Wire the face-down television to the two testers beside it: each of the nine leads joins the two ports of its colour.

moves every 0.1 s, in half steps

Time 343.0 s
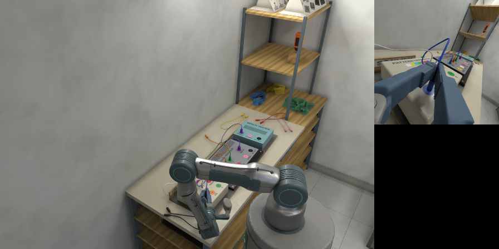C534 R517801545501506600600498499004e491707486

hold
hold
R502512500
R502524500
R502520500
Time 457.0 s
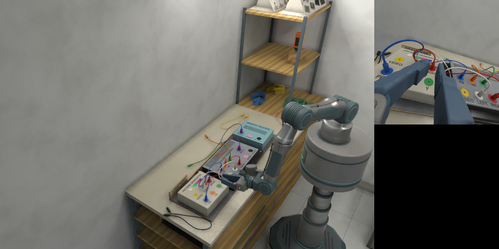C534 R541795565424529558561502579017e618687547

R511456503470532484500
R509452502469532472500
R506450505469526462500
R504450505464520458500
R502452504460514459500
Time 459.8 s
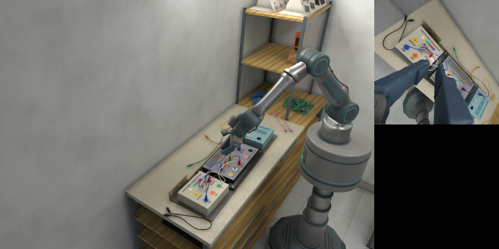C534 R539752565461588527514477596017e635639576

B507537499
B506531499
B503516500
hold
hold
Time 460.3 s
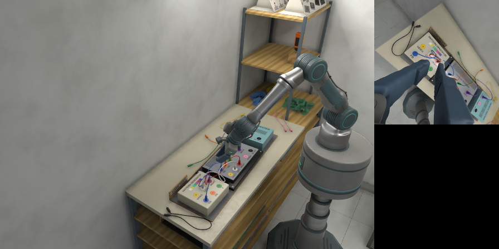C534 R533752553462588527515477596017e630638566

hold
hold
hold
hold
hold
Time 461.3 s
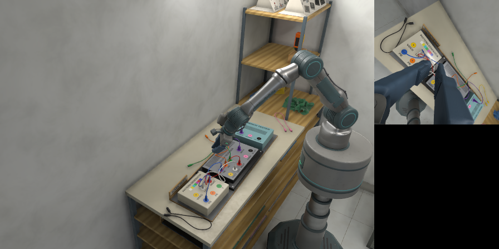C534 R527751570464590526505474596014e626639574

R454526634509478486500
R457552627509478487500
R461574614510476487500
R468598600511476486500
R473614586511476486500
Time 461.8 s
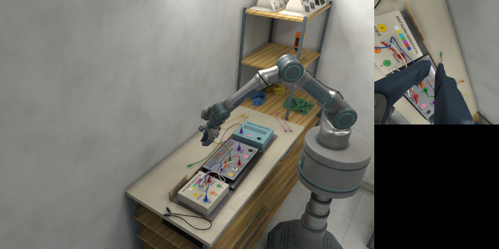C534 R515766601471592526482468593014e612651588

R478626573510476486500
R479630567508476488500
R480632565509478488500
R479632565509478489500
R479628565509482491500
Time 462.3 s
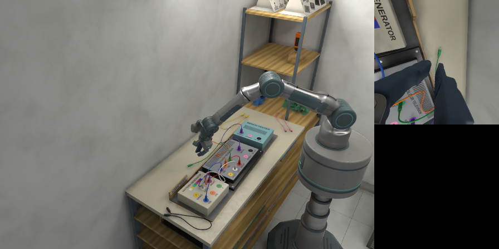C534 R509800619477593528460465585014e597677597

R478620565505486494500
R482596554504492497500
R486566540
R493532519501498503500
hold
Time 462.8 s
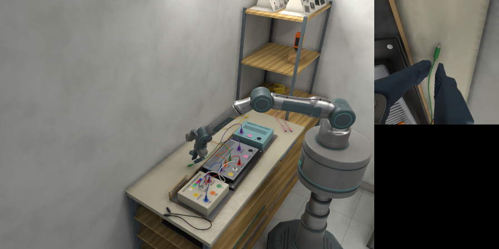C534 R504822631479593529453465581014e591699604

hold
hold
hold
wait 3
R501496498
hold
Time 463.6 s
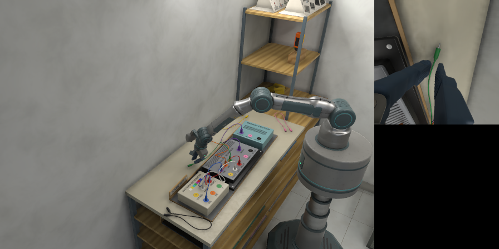C534 R504822631478593529453464581014e591699604

hold
R503498502
R497502501
R485512498
R474522496
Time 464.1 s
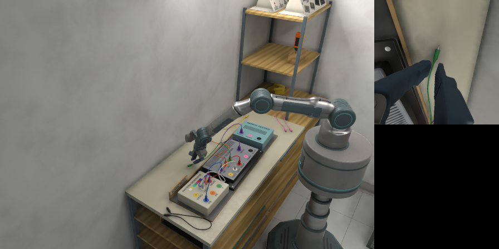C534 R503823630478593529453464581014e591702603

R472534500500502500500
R479534504
R490530506
R498520508
R500516507
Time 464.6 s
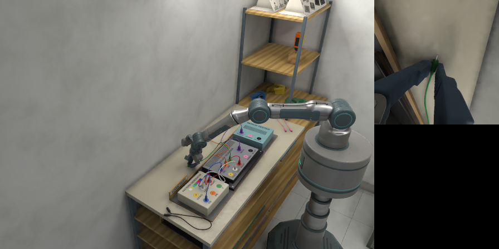C534 R498831631479593529453464581014e590716603

R500510504
R502504501
hold
hold
R503502502500500500493
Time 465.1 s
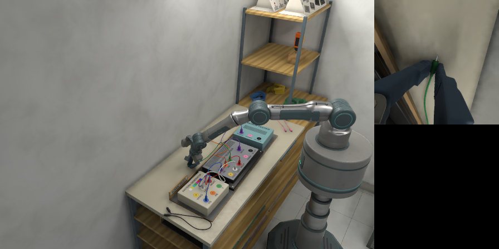C534 R497832631479593529453465581014e590719604

hold
hold
hold
hold
hold
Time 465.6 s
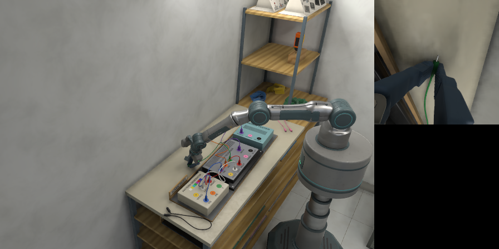C534 R497833631479594529453465581009e590719604

hold
hold
R503500502502500501497
hold
R504494500
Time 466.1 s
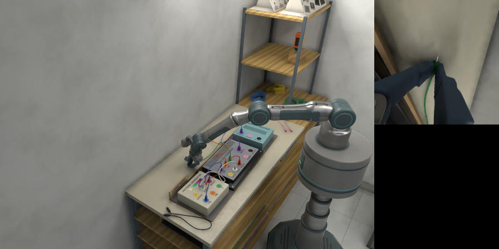C534 R497833631479593530453464581009e590719603

R506484497
R506460494500498500500
R507430492503496499500
R508414495508492498500
R505416499516490496500
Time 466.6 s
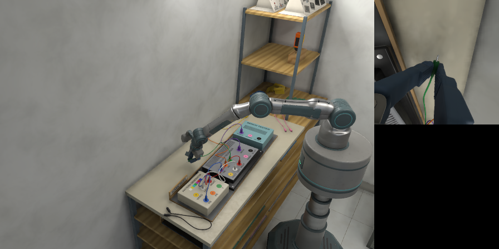C534 R498819630478592532450461577009e590706602

R504438500516490493500
R503468499
hold
hold
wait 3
R506496502
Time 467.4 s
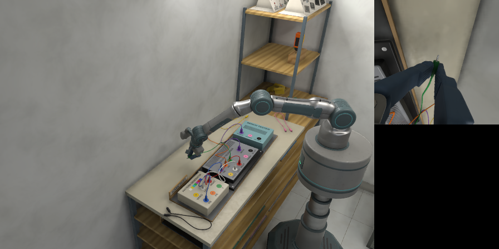C534 R498814630480591537446458573009e591701600

hold
hold
hold
R503472499506496499500
R504442501511492498500
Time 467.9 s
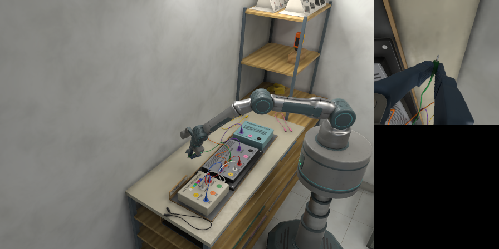C534 R498811630479590539445457571009e591700600

R507402497523486494500
R511380495534478490500
R511364489543472487500
R516360484546470486500
R522362474547470484500
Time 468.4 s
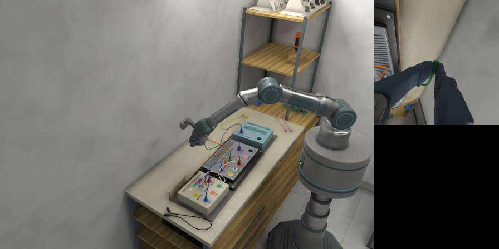C534 R501780628475576560428444541009e596680591

R528366460548468486500
R536378445549468485500
R546390430548470486500
R552414414549470485500
R559436401549470486500
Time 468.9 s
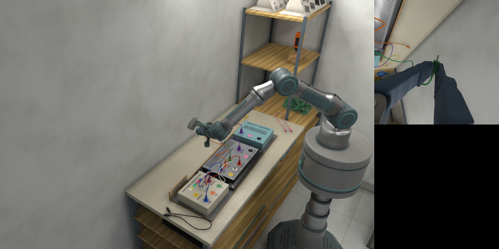C534 R511753610463550578416447494009e606661576

R564464392550470485500
R566486388548470486500
R565512390547468486500
R562536393549468485500
R555562405548470484500
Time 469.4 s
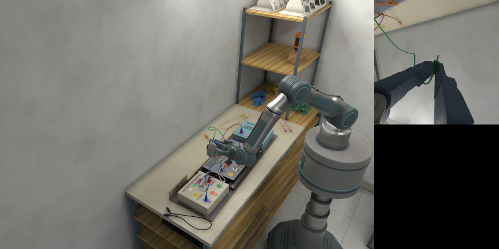C534 R527754582444521580419469451009e612661556

R547582416547470487500
R537600434545472487500
R529614449540474488500
R519622467529480491500
R514618480517488495500
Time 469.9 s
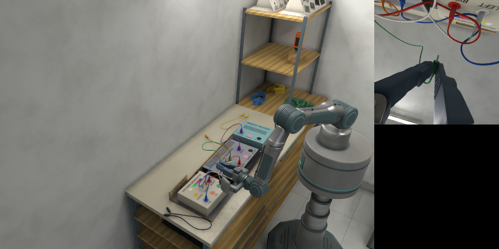C534 R534782568428502570430497428009e607688540

R509596490508494499500
R506570494
R504536498
hold
hold
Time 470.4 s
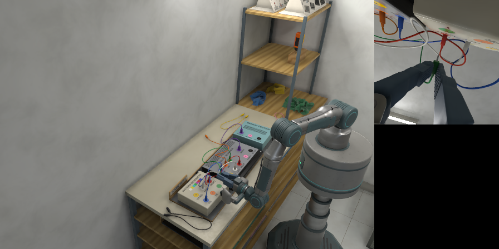C534 R534795567427500568432499427009e605704538

hold
hold
hold
R500496503
hold
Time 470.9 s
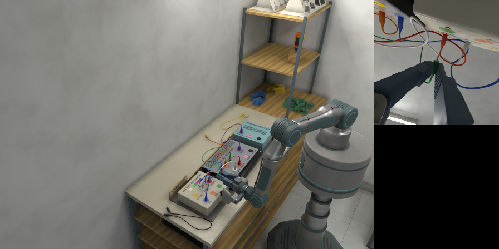C534 R534795567427500568432499427009e605704538

hold
hold
R503508500
R503518500
R504528499
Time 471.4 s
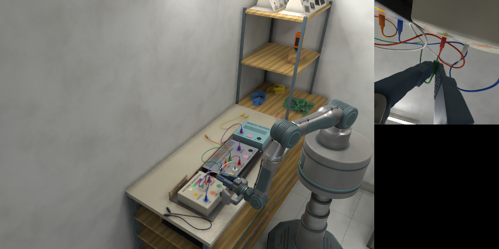C534 R534798567427500569431499427009e605706538

R506530500
R504532499
R503532500
R503526500
R503520503
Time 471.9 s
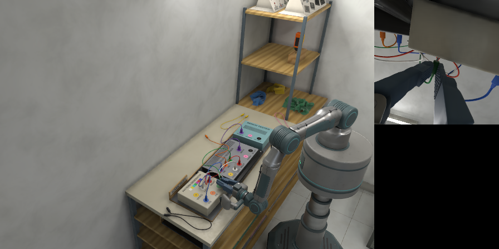C534 R534806567427500569431499427009e605714537

R503512503
R503510503
hold
hold
hold
R501508503
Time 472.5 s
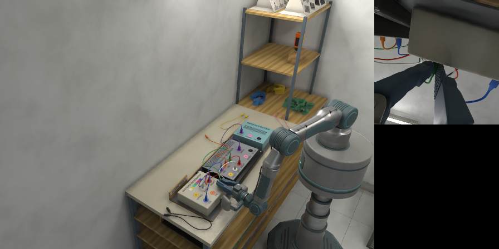C534 R534808566427500568432499427009e605716537

R501514503
R501522503
R501524503
R501528503
R501530504
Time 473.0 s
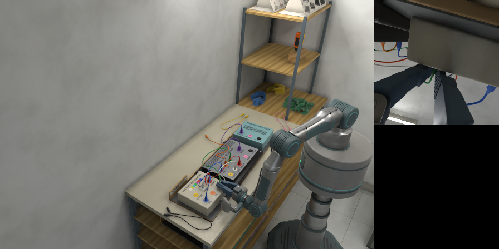C534 R534810566427499569431499427009e605720537

hold
R502528504
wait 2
R502510504
R502496504
R502492504
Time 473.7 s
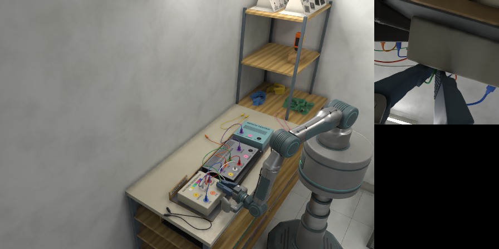C534 R534810566427500569431500427009e605719537

hold
hold
hold
hold
R503492501
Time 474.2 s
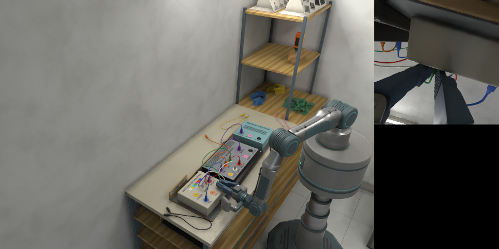C534 R534810567427501568432499427009e605718537

hold
hold
R503506501
R503516501
R503516500
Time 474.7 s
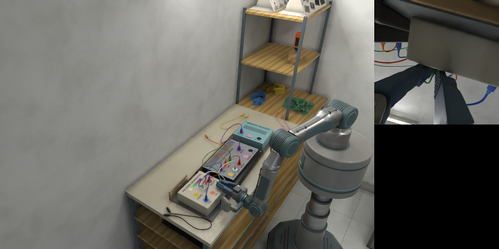C534 R534810567427500569431499427009e605719537

R502514501499500497507
R502508501
R504502501
R514494497
R523492486
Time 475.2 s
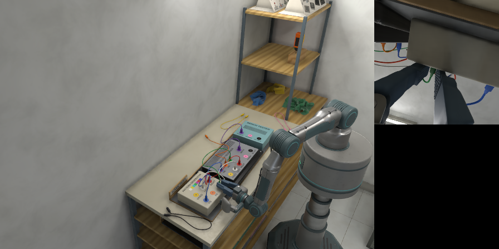C534 R535810565427501569431499427016e605719537

R535484473
R546480475
R554476495
R556474519
R557478535
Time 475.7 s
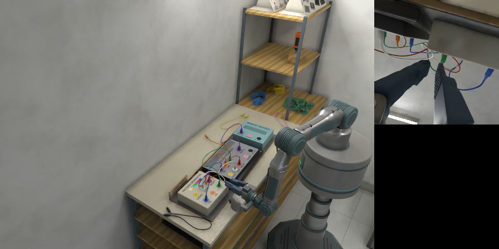C534 R547805564427501568432499427016e609712531

R556484535
R552490532
R542492526
R526496515
R511498506
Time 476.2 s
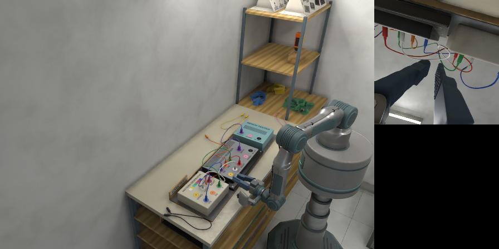C534 R557804570427501568432499427016e610708530

hold
hold
R504482500494506501500
R509466500485516501500
R511458501473528499500
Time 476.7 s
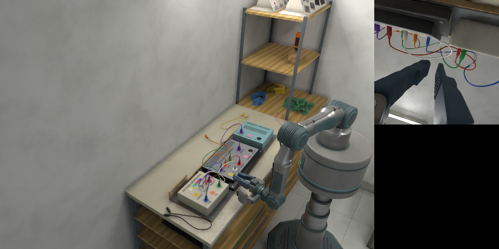C534 R558800570432505573427494432016e611704530

R511464504463538498500
R511466505458544489500
R510468503459544478500
R508468504456540473500
R508470504453536473500
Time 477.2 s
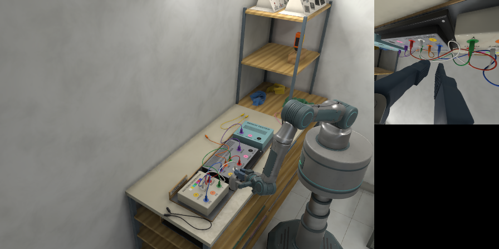C534 R560792570465542584406489467016e613680536

R506468502450532476500
R506468501446528479500
R504468500443524482500
R504466500441522485500
R502464498439520490500
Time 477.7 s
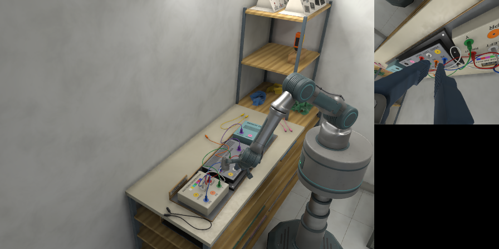C534 R560785570492581558400496493016e616657555

R502462496438516495500
R500456496442508499500
R500450496450496502500
R498446500468474500500
R498444502486454498500
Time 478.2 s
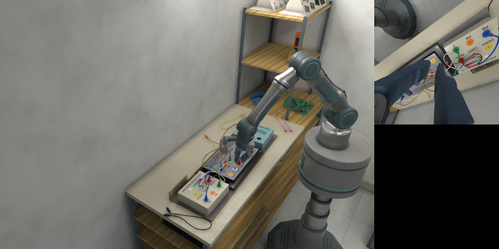C534 R559773569492597521401495488016e625640572

R496442502498442496500
R497442504503438496500
R498442506505436497500
R498444506507438498500
R497450505507446499500
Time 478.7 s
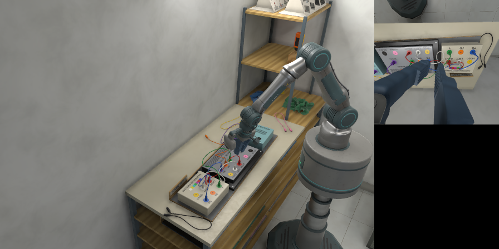C534 R558759570484597517421498439016e635632576

R499462504506458499500
R500478503504476498500
R501490501501492499500
hold
hold
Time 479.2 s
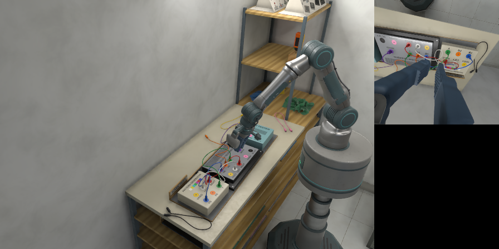C534 R557755570482597517431500428016e638629578

hold
hold
R504498501
R506498503
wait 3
R500484523500504506500
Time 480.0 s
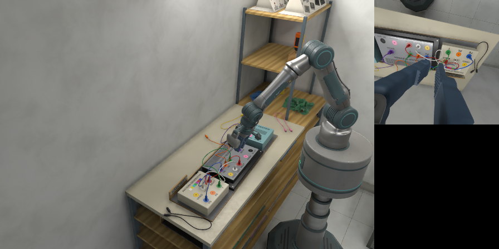C534 R558755570482597517431500428016e639629578

R493470548501508513500
R488450582503512523500
R485440608503514531500
R481438624503516538500
R479442631502516538500
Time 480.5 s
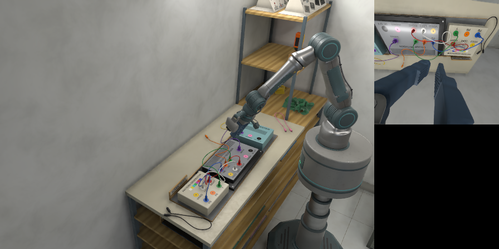C534 R554744591464591521425486435016e649623586

R477450633499516537500
R477456637498516535500
R480468637495516532500
R481476637492516528500
R482488630490514522500
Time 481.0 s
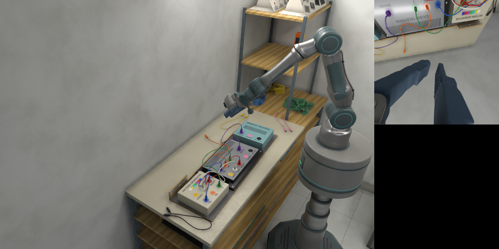C534 R548735625443579523425461447016e655621598

R480496621488510519500
R484504602489508513500
R489512576491506508500
R491514556493504504500
R493516550491502502500
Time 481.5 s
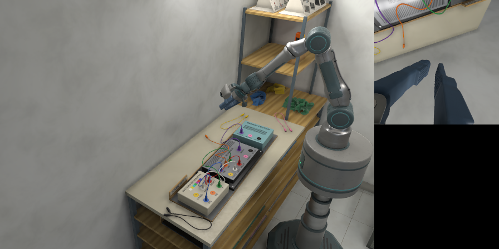C534 R544738648436575520426449456016e649624609

R492518549491502502500
R490536566486500499500
R484562585480500497500
R482586599477498494500
R483598597475496494500
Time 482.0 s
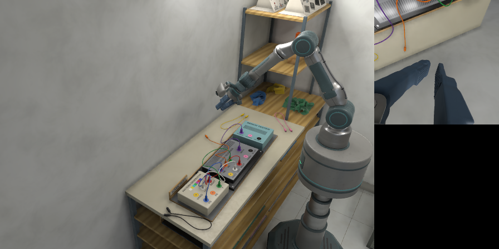C534 R540751667438578509425444464016e639635625

R487602587476494490500
R488604579477494486500
R488606574480494482500
R488608569485494481500
R489606564489494480500
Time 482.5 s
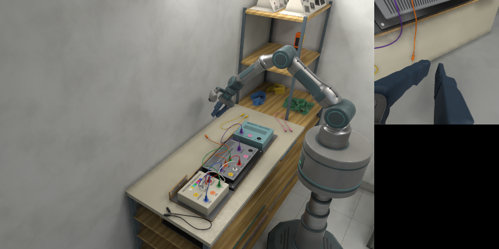C534 R536779688449585489420448471016e625662648

R490602558493494481500
R490600556498496482500
R489600555501498485500
R487604555505500491500
R486606555507502498500
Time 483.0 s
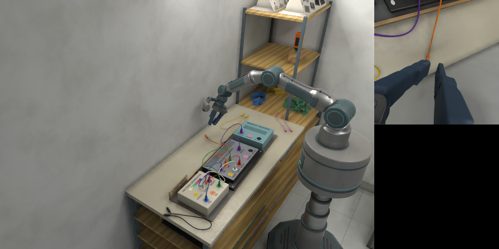C534 R533806703463592484414460469016e617696659

R487592546507504505500
R490568535506504506500
R493536519506502506500
hold
R498496499
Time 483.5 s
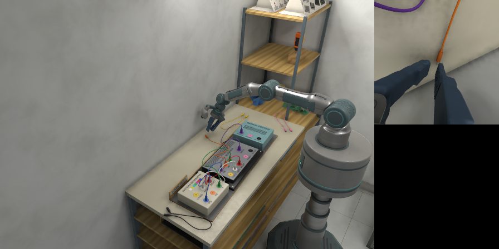C534 R531822711461591488414459469016e617716662

hold
hold
hold
hold
R502494494
R501494492
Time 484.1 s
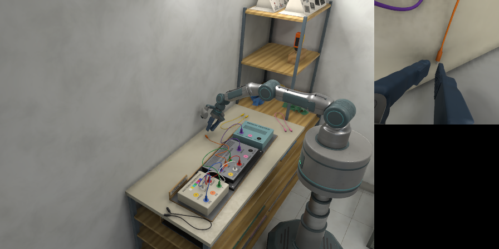C534 R530822711461591489414459469016e617716662

R501494492
hold
hold
R500504483
R496514467498500499500
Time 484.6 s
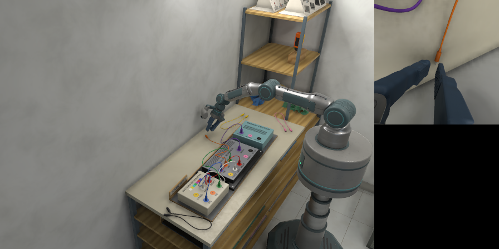C534 R530822710460591489414459469016e617715661

R491526457
R488534460
R488534473
R490526486
R496520494
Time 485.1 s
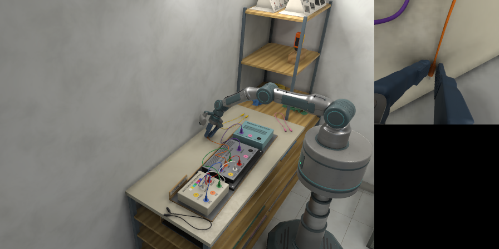C534 R527830703461591488414459469016e614720658

R498514495500500500500
R500508494
hold
R499506496500500500491
hold
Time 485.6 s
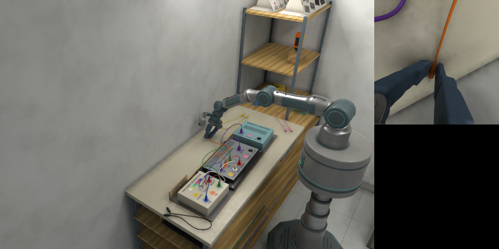C534 R527832703462592488414460469016e614724658

hold
hold
hold
hold
R502500494502500501497
